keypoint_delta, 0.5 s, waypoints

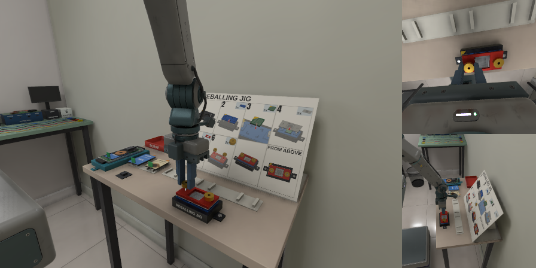R -38 255 444, -1 100 0, 79 1 -62, 23. Base. Camera 1118, 0 28 96, 100 0 0

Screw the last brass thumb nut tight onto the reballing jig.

R499504500507499495495499504 B500500500
